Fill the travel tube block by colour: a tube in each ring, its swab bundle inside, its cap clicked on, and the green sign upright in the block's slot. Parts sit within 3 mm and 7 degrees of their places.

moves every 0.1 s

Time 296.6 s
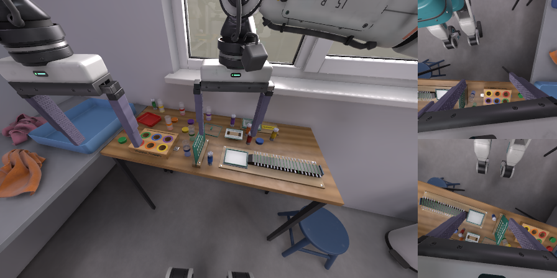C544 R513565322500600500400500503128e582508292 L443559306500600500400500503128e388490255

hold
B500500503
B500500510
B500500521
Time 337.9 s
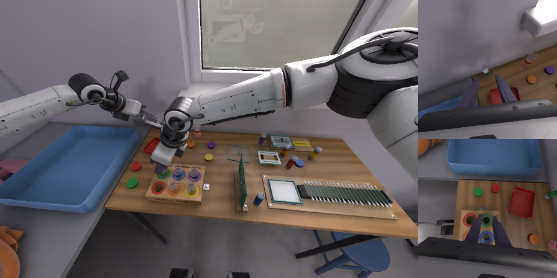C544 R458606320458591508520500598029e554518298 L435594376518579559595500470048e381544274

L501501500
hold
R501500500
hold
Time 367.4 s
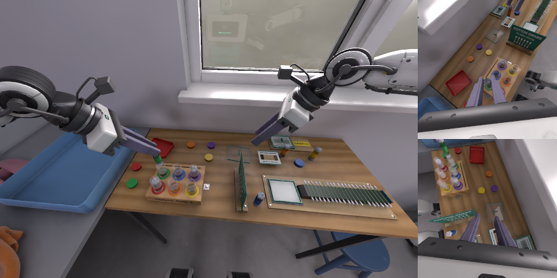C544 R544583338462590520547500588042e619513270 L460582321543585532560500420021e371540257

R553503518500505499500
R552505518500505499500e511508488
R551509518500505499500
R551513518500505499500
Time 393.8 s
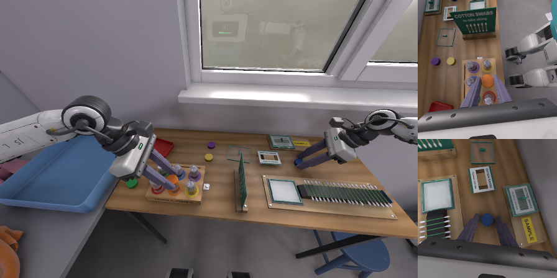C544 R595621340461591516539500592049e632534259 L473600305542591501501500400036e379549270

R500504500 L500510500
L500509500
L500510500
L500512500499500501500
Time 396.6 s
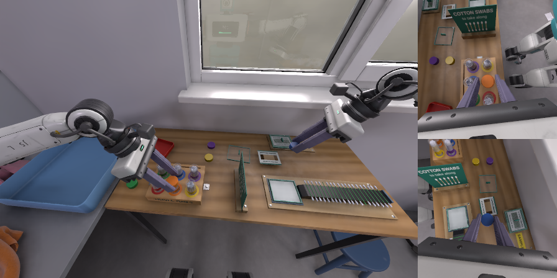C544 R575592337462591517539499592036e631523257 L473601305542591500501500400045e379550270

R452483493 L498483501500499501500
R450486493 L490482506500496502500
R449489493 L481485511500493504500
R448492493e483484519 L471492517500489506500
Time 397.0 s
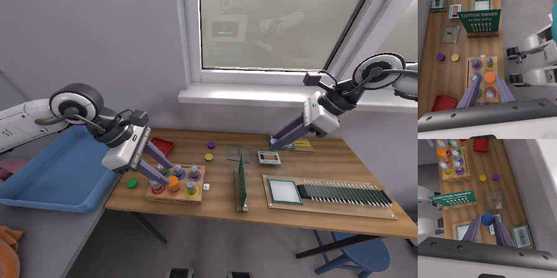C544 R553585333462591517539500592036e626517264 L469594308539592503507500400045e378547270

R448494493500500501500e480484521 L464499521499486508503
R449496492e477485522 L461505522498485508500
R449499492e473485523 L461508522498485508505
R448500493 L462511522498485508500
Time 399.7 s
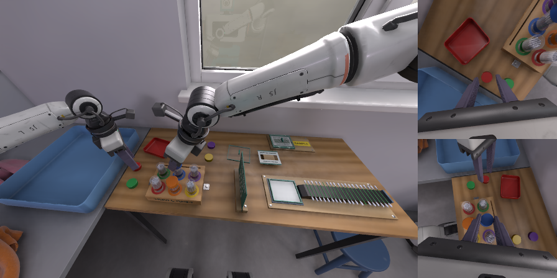C544 R473597320461591517539500592036e565505293 L426614331507600505560500420050e377548267

R500503499 L500516502
R500506499 L500518501
R500509499 L501516500500500500479
R500509500 L500510500
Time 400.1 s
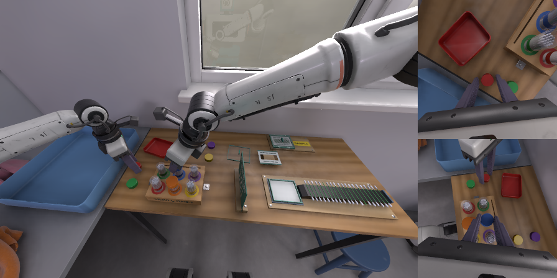C544 R473600319461591517539500592036e565505294 L426622332507600505560500420050e377550268

R499509500 L500504500
R499509500
R500510500 L500500500
R501512500
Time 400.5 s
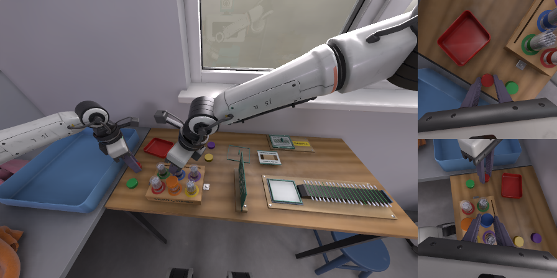C544 R472602320460590518539499592036e564506295 L426622332507600505560500420036e377551268

R501512499
hold
L500501501500500500490
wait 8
L499501501
hold
hold
hold
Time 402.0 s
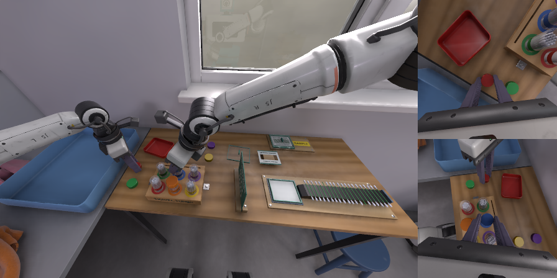C544 R472602320460590518539499592036e564506295 L426622332507600505560500420036e377551268

R502506499
R502501499498500498510
R501500499499500498509
L500501501
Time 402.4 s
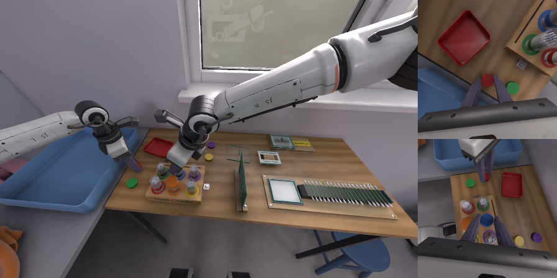C544 R472602320461591517539500592046e564506294 L426622332507600505560500420036e377551268

R500499500500500500500
hold
hold
hold
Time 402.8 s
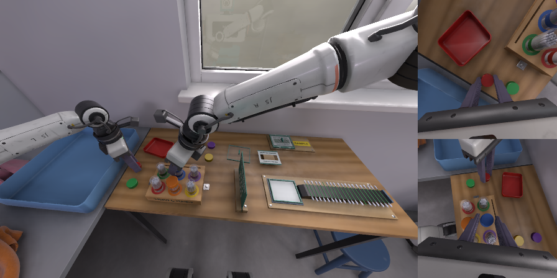C544 R472602320461591517539500592045e564506294 L426622332507600505560500420036e378551268

hold
R501499500
R501490501
R501482503500501500500 L500499500
R506482510500506500500 L501490499
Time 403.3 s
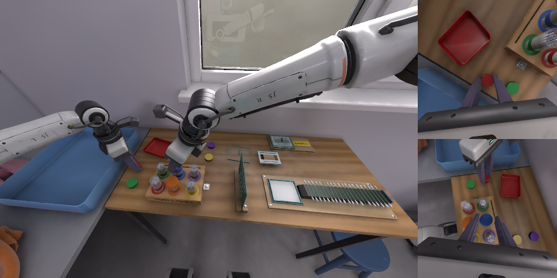C544 R473599320461591517540500592045e566505294 L426622332507600505560500420036e378551268

R514488519500511500500 L503477498
R519495527500515500500 L511466491
R523502532500517500503 L520460483e499485502
R524507534500518500500 L527463477
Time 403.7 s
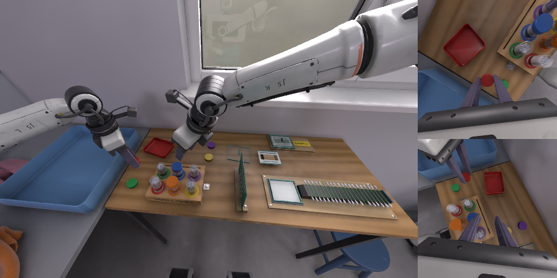C544 R480595331466591525558500581045e568502292 L431608328507600506560501420036e377546268

R524510534500519500505e497499500 L533469472
R523513534500519500500 L537476469
R523514534500519500500 L539482468
R524516534500519499500 L538490468
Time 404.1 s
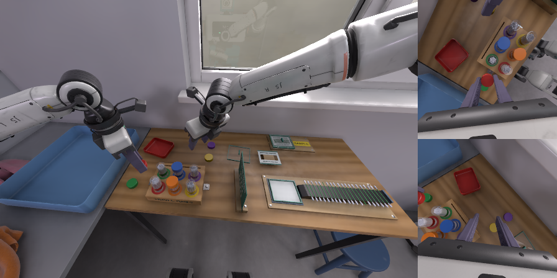C544 R491600346474591533579501561050e567504293 L447597315506600506560501420036e380543273

R524517534501518499500e495514507 L534496472
R523520532501517500500e500522509 L523503481
R521521530501517500500e502527510 L511508491
R514519521501512500500e500523508 L504508497
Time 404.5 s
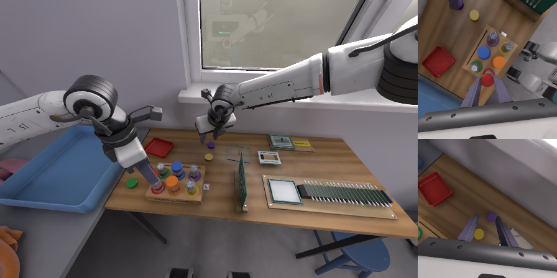C544 R500609361484591539593500538050e566513297 L457597307506600505560500420036e384544278

R507515511500506500500 L501504499
R503509505
R501504502501501500500 L500500500
hold
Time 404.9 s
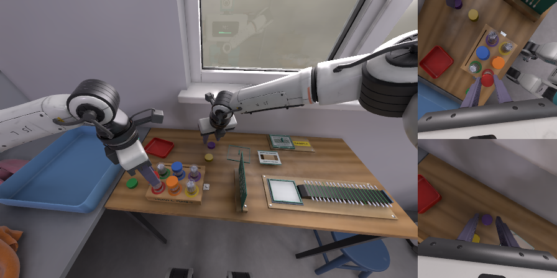C544 R502613364486591540595500532050e566518298 L458598306507600505560500420036e384545277

hold
hold
hold
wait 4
R501508501e502508502 L501501499
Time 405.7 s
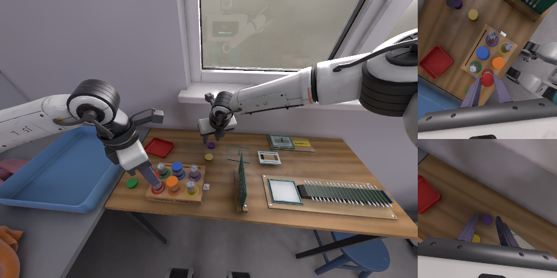C544 R502613364486590540595500532050e566517298 L458598306507600505560500420036e384545278

R501516501e504517504 L501502499
R501518501 L500506500
R500515501500500500479 L500509500
R500510500 L500510499
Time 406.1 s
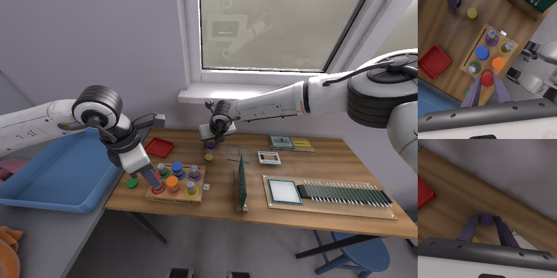C544 R503620364486591540595500532050e566523300 L458601306507600505560500420036e384546277

L500509500
L500509500
R500500500 L500510500
L500512500
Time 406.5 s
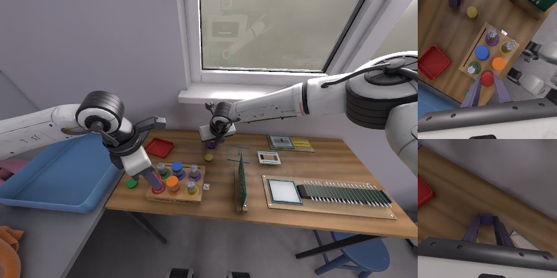C544 R503621365486591540595500532036e566524300 L458603307507600506560501420036e384547277

L499512499
R500501501500500500490 L499512499499500500500
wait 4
R499500501
hold
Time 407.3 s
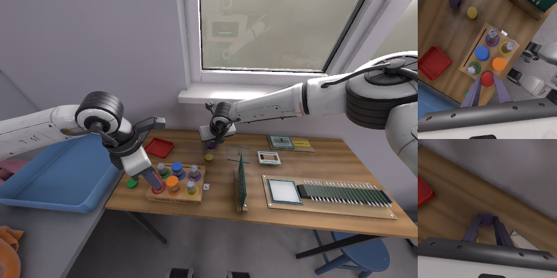C544 R503621365486590540595500532036e566524300 L458603307507600506560501420036e383547277

R499501502
hold
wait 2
R499501500 L499505499
L499500499499500501510
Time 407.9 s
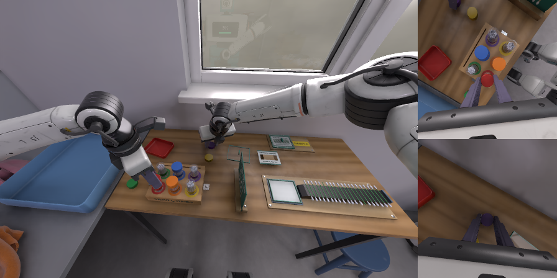C544 R502621365486591540595500532036e566524300 L458603307508600506560501420036e383547277

L499499499499500500509
L499499499499500500500
hold
hold
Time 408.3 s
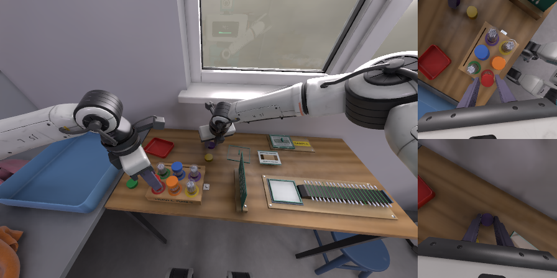C544 R502621365486591540595500532036e566524300 L458603306507600505560500420046e383547277

hold
R500499500
R500491499
R499480497500499500500
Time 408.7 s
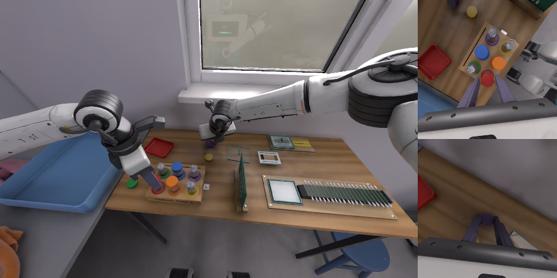C544 R502618364486591540595500532036e566523299 L458603306507600505560500420045e383547277

R496470488500497500500
R492464479500494500500 L500499500
R489465469499492500500 L500492500
R487471462499490500500 L499485500
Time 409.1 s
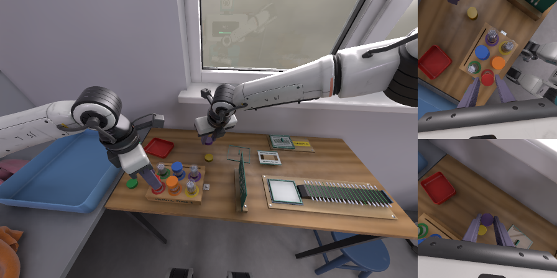C544 R499604353482590539591500542036e571513296 L458600306507600505560500420045e383546277

R485477458499489500500 L491484502
R484481456499488500500 L480487505500500500504
R483486454500487499500e502481491 L468494509
R483489454500487500500e499483491 L459502510500500500505
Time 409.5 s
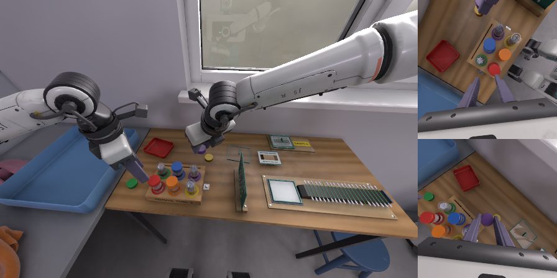C544 R492596333476590535582499558036e574504292 L447596309508600505560500420045e379543271

R483495456499489500500 L457513511
R486500462499490500500 L460522510
R491505476499493500500 L469530508
R496508489499497500500 L479534505
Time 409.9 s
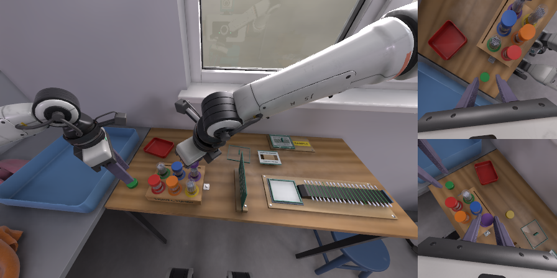C544 R487596320472591531574500567036e573500290 L432606312508600505560499420050e372544259

R499508497 L490528503
R500505499 L497519501
L499510500
L499504500
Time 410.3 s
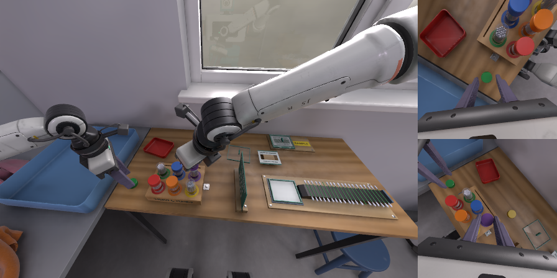C544 R487597319472591531574500568036e572501291 L430614313507600505560500420050e371546257

L500501500
hold
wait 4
R500500499
hold
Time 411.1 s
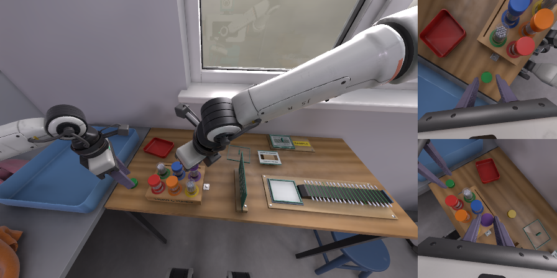C544 R487597319472591531574500568036e572501291 L430614313507600505560500420050e371546257

hold
hold
R500501500 L500508502
R500502500 L499516503e501500502
R500506500 L499519501
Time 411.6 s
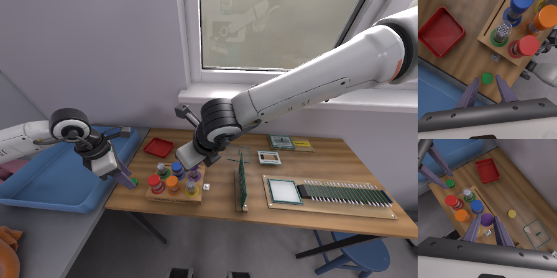C544 R487598319472591531574500568036e572501291 L430616313507600505560500420050e371547257

R500509500 L500516500500500500479
R500509500 L500510500
R500509500 L500504500
R500509500
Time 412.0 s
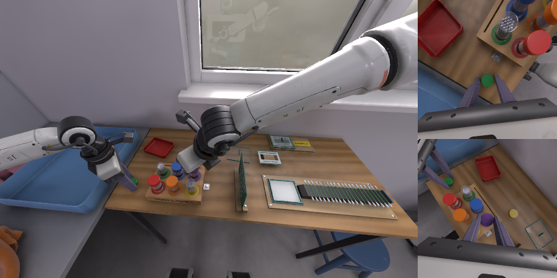C544 R487601319472591531574500568036e571503292 L430622313507600505560499420044e372548257

R500510500 L500500500
R500512500
R501513499
L500501501500500500490
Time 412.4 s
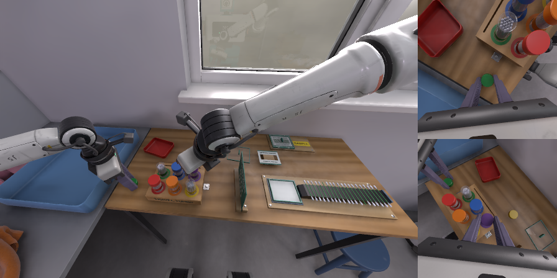C544 R486602320471590532574500568036e571504293 L430622314507600505560500420036e371548258

hold
hold
hold
hold
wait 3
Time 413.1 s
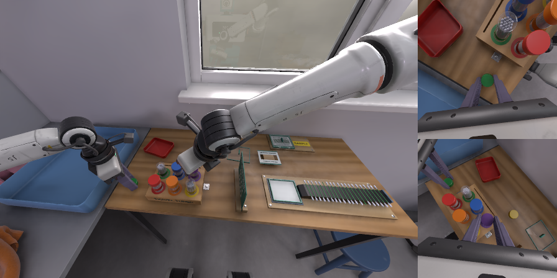C544 R486602320471590532574500568036e571504293 L430622314507600505560500420036e371548258

R502505499
R502500499498500499510e500496498 L500501502
R501499500499500499509
hold
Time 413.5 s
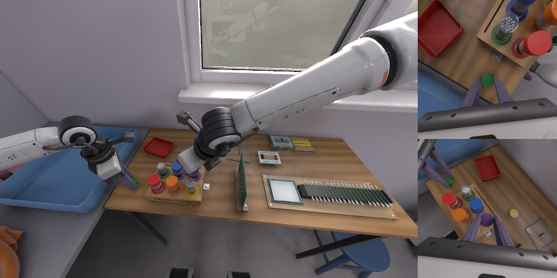C544 R487602319471591531574500568036e571502292 L430622314507600505560500420036e372548258

R500499500
hold
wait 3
R500500500
hold
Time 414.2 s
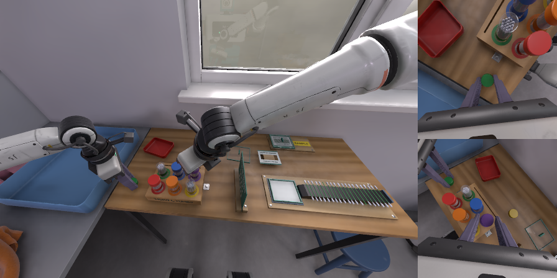C544 R487602319472591531574500568045e571502292 L430622314507600505560500420036e372548258

R500498500 L500499500
R500490500 L500490500
R501482502 L502478500
R505478509 L509466502
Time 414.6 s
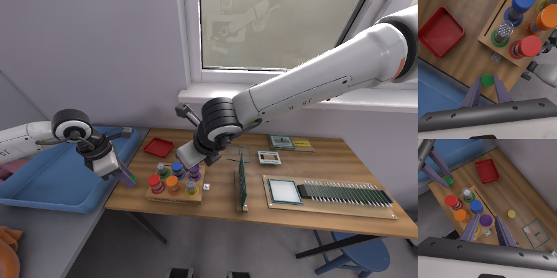C544 R488596320472591531574500568045e572500291 L430615314507600505560500420036e371547258

R509480519500500500504 L517459504
R515491531 L526459505
R519504539500500500505 L532463507
R520517541 L539469509
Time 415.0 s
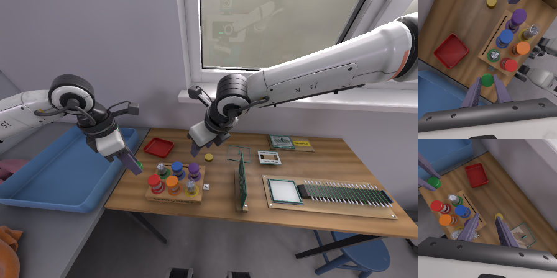C544 R493593332472591531573500568050e579503291 L440600316507600505560500420036e376544268

R518526537 L542476509
R514534529e501524510 L538489508
R509537520e497521509 L531501506
R504530510e496517507 L519511504
